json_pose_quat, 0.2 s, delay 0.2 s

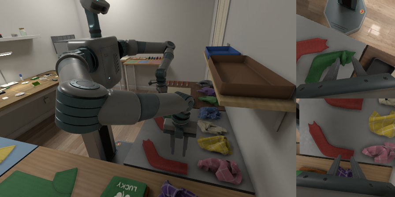R 569 -300 860, 0 1 -100, 100 -1 0, 38. L 393 205 799, 3 -4 -100, -52 85 -5, 47. Camera 591 -769 1377, -27 85 -46, 96 28 -5
{"right": {"position": [0.569, -0.300, 0.860], "rotation": [0.002, -0.709, -0.705, -0.002], "gripper": 0.038}, "left": {"position": [0.393, 0.205, 0.799], "rotation": [0.008, -0.270, 0.963, -0.023], "gripper": 0.047}}

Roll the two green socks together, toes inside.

{"right": {"position": [0.569, -0.300, 0.859]}, "left": {"position": [0.393, 0.205, 0.782]}}
